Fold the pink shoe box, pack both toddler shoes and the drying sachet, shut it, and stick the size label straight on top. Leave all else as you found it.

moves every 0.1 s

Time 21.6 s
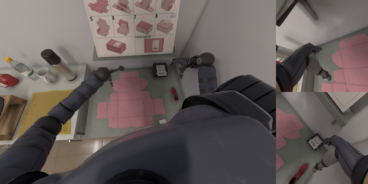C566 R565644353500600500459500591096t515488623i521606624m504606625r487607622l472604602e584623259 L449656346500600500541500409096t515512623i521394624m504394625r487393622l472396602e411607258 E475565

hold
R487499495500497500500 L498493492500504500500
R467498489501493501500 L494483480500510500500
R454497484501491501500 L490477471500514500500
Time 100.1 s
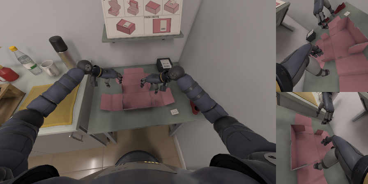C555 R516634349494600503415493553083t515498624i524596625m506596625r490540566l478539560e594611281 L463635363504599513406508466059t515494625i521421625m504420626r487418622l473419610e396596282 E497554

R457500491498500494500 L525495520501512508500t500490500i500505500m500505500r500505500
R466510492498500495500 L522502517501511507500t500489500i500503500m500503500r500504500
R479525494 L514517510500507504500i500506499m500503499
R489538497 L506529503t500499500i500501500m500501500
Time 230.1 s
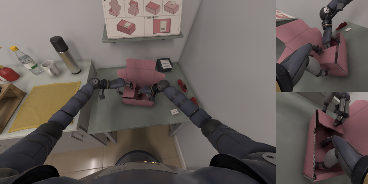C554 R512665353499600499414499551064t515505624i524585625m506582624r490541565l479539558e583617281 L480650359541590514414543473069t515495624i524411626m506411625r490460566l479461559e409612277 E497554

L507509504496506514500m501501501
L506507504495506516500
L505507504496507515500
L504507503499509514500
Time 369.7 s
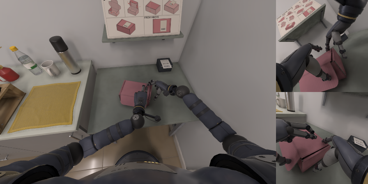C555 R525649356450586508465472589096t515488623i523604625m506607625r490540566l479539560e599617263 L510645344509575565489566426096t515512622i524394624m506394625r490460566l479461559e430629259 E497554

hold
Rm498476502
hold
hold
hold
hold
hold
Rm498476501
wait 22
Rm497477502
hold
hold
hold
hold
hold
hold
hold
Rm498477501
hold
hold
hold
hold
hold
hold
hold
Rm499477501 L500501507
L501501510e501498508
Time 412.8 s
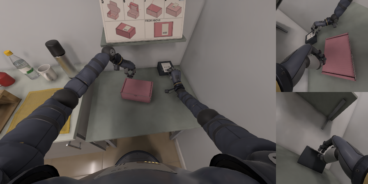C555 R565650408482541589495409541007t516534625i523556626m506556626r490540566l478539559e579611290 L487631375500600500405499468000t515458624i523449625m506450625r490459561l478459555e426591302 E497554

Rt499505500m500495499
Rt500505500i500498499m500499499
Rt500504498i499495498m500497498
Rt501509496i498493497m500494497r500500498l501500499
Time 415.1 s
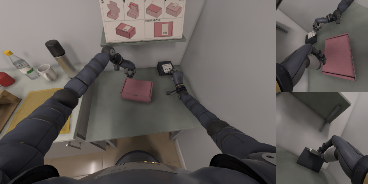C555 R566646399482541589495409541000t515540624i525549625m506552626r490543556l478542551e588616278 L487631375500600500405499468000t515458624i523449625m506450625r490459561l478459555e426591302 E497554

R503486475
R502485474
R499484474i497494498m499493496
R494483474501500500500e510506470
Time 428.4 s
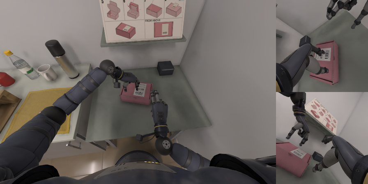C555 R522626320495556583501417556096t515488623i524605624m506606626r490540566l479539560e596624229 L487631349500600501406500466075t513499626i528411629m505407630r490459564l479461558e412603289 E497554

R513495493499499500500 L457476493i497476495m500477495r500500502
R513495493498499500500 L458477494t501508498i497487496l500500501
R508498496 L458476494r500501501
R503500499 L461477494r500501501
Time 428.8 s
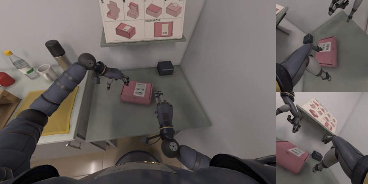C555 R526624317494557582500418557096t515488623i524605624m506606626r490540566l479539560e601620227 L468621346500600501406500467096t514513622i524398625m506393625r490459565l478461559e398598283 E497554

L476487496i500496499
L492496499t501499501m501500500
R500500500
hold
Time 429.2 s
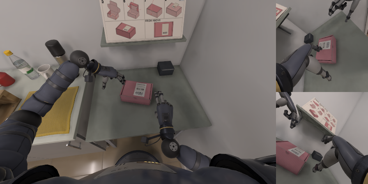C555 R526624317494557582500418557096t515488623i524605624m506606626r490540566l479539560e601620227 L465618345500600500406500467096t515513623i524394624m506393625r490460566l478461559e394596281 E497554

hold
hold
R500500499
R500500499
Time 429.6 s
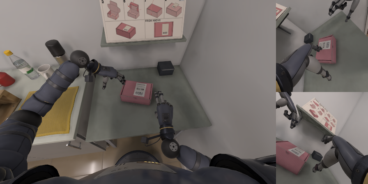C555 R526624317494557582500418557096t515488623i524605624m506606626r490540566l479539560e602620227 L465618345500600500406500467096t515512623i524394624m506393625r490460566l478461559e395596281 E497554

hold
hold
hold
hold
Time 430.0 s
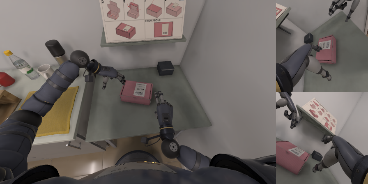C555 R526624317494557582500418557096t515488623i524605624m506606626r490540566l479539560e601620227 L465618345500600500406500467096t515512623i524394624m506393625r490460566l478461559e395596281 E497554

hold
hold
hold
hold
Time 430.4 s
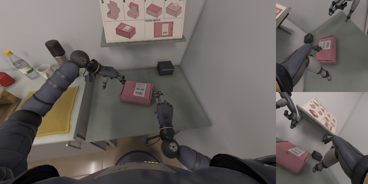C555 R526624317494557582500418557096t515488623i524605624m506606626r490540566l479539560e601620227 L465618345500600500406500467096t515512623i524394624m506393625r490460566l478461559e395596281 E497554

hold
hold
hold
hold
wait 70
done
